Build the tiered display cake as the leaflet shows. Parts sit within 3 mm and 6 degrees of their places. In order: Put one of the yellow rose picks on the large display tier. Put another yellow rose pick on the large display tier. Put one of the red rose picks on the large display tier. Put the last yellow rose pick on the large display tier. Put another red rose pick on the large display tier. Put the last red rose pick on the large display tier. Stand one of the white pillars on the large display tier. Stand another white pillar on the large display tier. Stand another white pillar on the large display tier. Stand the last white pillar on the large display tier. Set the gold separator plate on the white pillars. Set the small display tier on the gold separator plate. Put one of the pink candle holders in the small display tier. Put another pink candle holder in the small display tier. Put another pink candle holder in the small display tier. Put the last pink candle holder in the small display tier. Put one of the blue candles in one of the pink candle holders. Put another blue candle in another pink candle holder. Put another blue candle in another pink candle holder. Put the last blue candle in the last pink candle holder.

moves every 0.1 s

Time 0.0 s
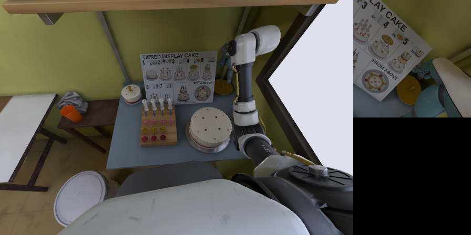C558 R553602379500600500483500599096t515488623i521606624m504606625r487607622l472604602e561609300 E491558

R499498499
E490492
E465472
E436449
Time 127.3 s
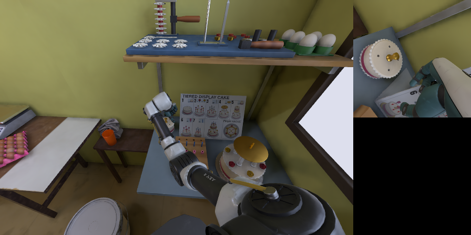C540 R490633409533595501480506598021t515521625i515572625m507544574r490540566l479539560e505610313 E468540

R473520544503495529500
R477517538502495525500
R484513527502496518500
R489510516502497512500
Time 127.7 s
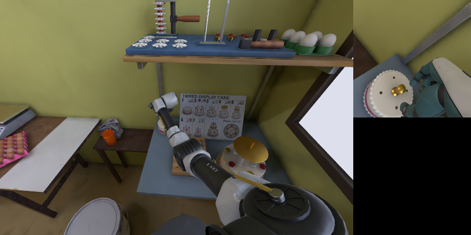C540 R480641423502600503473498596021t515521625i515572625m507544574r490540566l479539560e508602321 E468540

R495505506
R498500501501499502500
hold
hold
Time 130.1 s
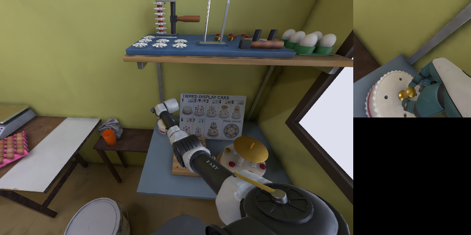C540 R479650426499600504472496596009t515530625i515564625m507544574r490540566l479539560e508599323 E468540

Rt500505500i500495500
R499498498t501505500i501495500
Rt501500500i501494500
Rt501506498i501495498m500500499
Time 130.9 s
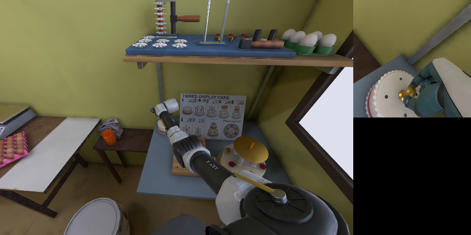C540 R479649425499600504472496596001t515535624i516559625m507544571r491540563l479539557e508599323 E468540

R499456497500498500500i502487496m500500497
R499445494500495500500m500500497r499500497l500500498
R502440486500493500500m500500497r499500497l500500498
R507443477500494500500
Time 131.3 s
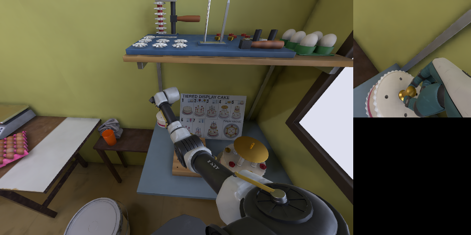C540 R479629423498600504467495594001t515535624i516559625m507544568r490540560l479540554e510600323 E468540

R512447472t502513496m500500497r500501497l500501498
R515447472500500500500
R515451475m500500497l500501498
R515455478499500500500
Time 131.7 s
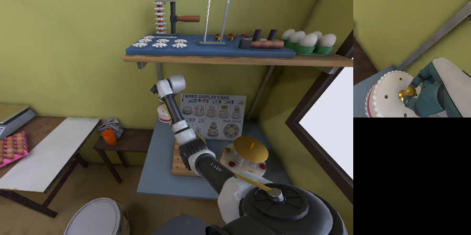C540 R484609413498600505465495593002t515535624i516559625m507544565r490541557l478541552e514603322 E468540

R511469483499499500500m500501498r500501499l500501499
R507483488499498500500
R503493494
R501496497r500502499
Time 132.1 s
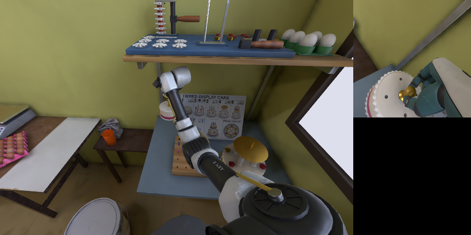C540 R488601408498600504463496593002t515535624i516559625m507545563r490542556l478542551e516602324 E468540

hold
hold
B498501496
B491505484
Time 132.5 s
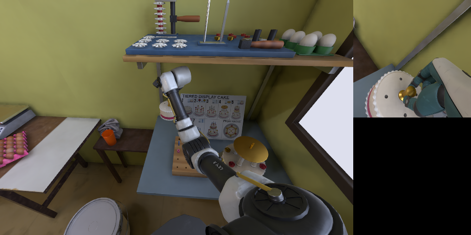C540 R488601407498600504463496593002t515535624i516559625m507545563r490543555l478542551e517602323 E468540

B481511468
B472516452
B465520441
B462522434
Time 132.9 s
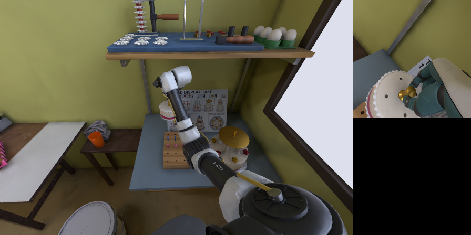C540 R488601406498600504463496593002t515535624i516559625m507545563r490544555l478542551e517603321 E468540

R499497498 B461523433
B464522437
B469519445
B475515456
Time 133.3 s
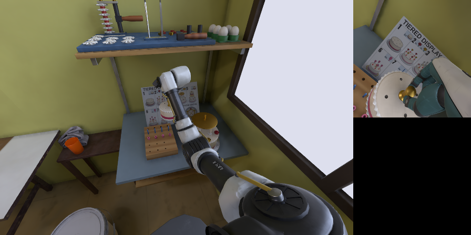C540 R487601408498600504463496593002t515535624i516559625m507545563r490544555l478542551e515602325 E468540

B484509472
hold
hold
hold
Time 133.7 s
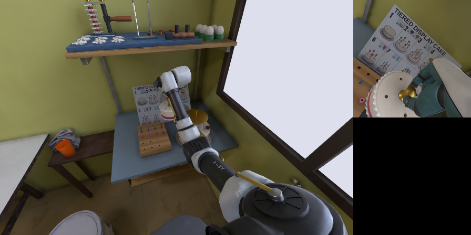C540 R488601409498600504463496593002t515535624i516559625m507545563r490544555l478542551e516602325 E468540

hold
hold
hold
hold
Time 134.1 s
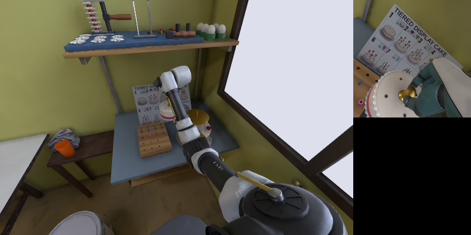C540 R488601407498600504463496593002t515535624i516559625m507545563r490544555l478542551e517602323 E468540

hold
hold
hold
R500496498
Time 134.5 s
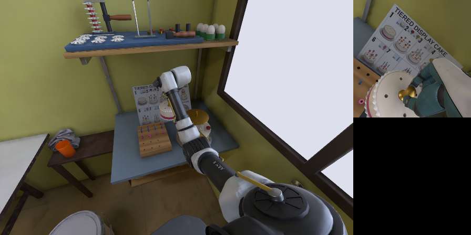C540 R488601408498600504463496593002t515535624i516559625m507545563r490544555l478542551e516602324 E468540

R502490498500499500500
R505484498500498500500
R514477500500495500500
R524474500500492500500
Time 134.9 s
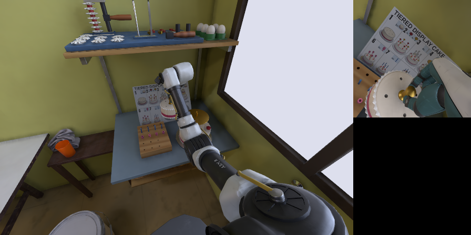C540 R491597408498600503460496591002t515535624i516559625m507545563r490544555l478542551e519600326 E468540

R535474499501492500500
R543477496501493500500
R547484493500495500500t500513496
R547490491500497500500
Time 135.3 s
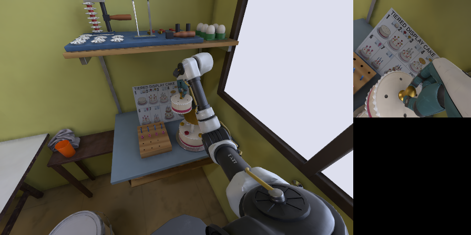C540 R507589407498600504451495587002t515535624i516559625m507545563r490544555l478542551e537596330 E468540

R546495491
R543497491
R532500493
R519502495
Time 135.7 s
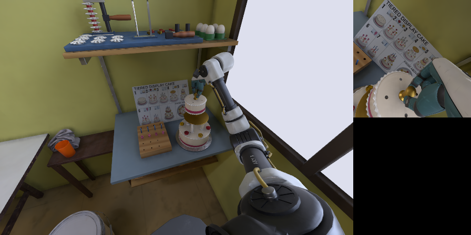C540 R524589405498600504450495586002t514535624i516559625m507545563r490544555l478542551e561593326 E468540

R508501497
hold
hold
hold
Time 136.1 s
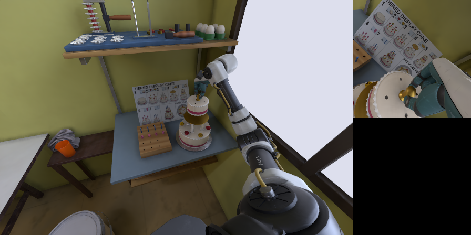C540 R527590404498600504450496586002t514535624i516559625m507545563r490544555l478542551e566592324 E468540

hold
R500499498
R500502498
R500503499
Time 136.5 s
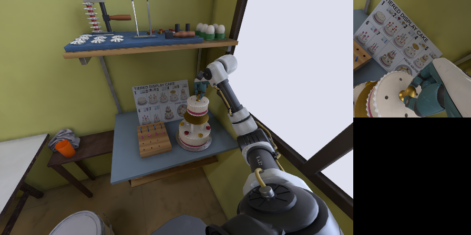C540 R527591404498600504450496586002t514535624i516559625m507545563r490544555l478542551e566592324 E468540

R499503499
R499503498
R499503498
R500502498
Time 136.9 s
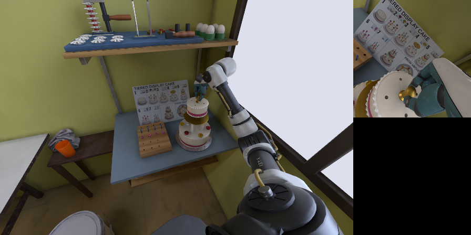C540 R527593404498600504450496586002t514535624i516559625m507545563r490544555l478542551e567593323 E468540

R500502498
R500502498500500501500
R500503498
R500502498
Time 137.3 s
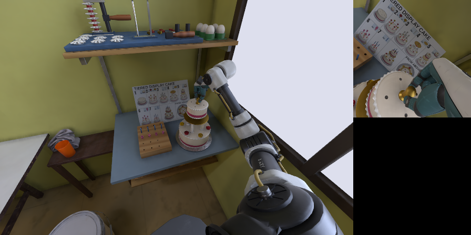C540 R527596404497600504450495586002t514535624i516559625m507545563r490544555l478542551e568593322 E468540

R500502498
R500502498500500501500
R501503498t502513496i502486495
R501502499
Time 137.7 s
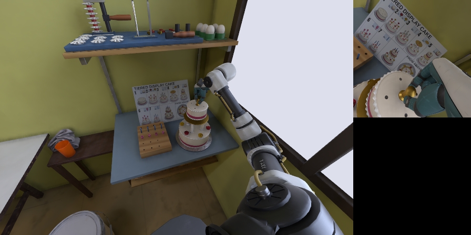C540 R527598404496600504450495586002t514535624i516559625m507545563r490544555l478542551e570594320 E468540

R500503498
R499503498500500501500
R500503498
R500502499
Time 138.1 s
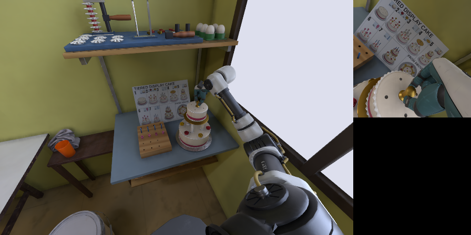C540 R527601404495600503450495586002t515535624i516559625m507545563r490544555l478542551e572594319 E468540

R500501499
R499500498
R500499498
hold
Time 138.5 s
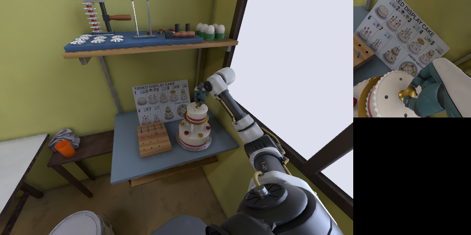C540 R527602404495600503450495586002t515535624i516559625m507545563r490544555l478542551e572595319 E468540

hold
R499497498
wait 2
R499497498
hold
R499497498
hold
Rt502512496i502487495
R499498498t501506498i501494498
Rt500499500i500501500
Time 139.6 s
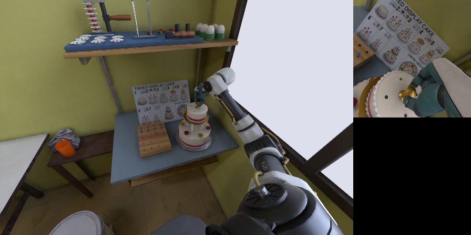C540 R527602404495600504450494586003t515534624i516559625m507545563r490544555l478542551e572595319 E468540

Rt500498500i500503500
Rt500496500i499504500
Rt500489500i499511500m500499503r500498502l500499502
Rt500489500i499511500r500499504
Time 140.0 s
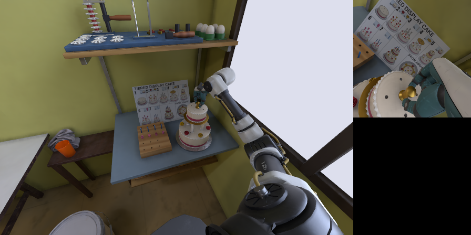C540 R527602404495600504450494586014t515527624i515567625m507545564r490542557l478541552e572595319 E468540

Rt500493500i500507500m499499507r500498507l501498506
Rm499500506l501499503
Rm500500506r500500504
Rm500500502r500500502l501499503
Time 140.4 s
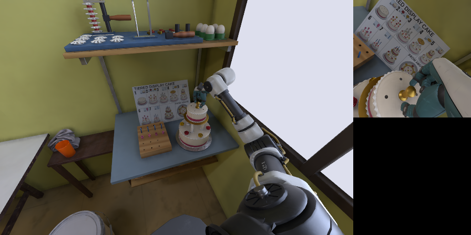C540 R527602404495600503450494586021t514522624i515572625m506544571r490541563l479540556e572595319 E468540

R495496496500498500500m500500502r500500502
R487493492500495500500m500500502
R474492486500492500500r500499502l500500502
R461493479500491499500m500500502
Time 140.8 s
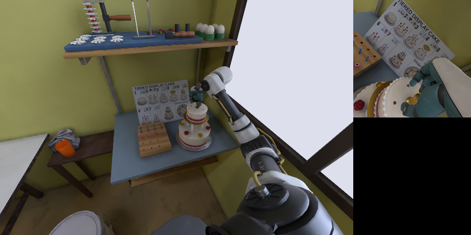C540 R520600401495600503443495582020t514522624i515572625m506544573r490541565l479539559e569596320 E468540

R452501479500494498500
R447511484499499498500
R448525493499502499500
R453537501499502499500
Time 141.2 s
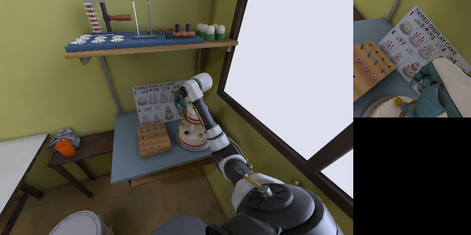C540 R500608396497600502442496581020t514522624i515572625m506544574r490540566l479539560e545608320 E468540

R457546506
R461549509500500499500
R465552509501499499500
R467554509501498499500
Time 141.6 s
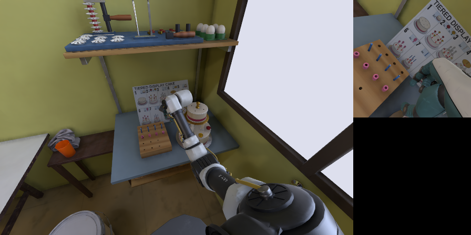C540 R483630400498600501441498581020t514522624i515572625m506544574r490540566l479539560e525615314 E468540

R473552508501498499500
R478548507501498500500
R486539504
R494528502
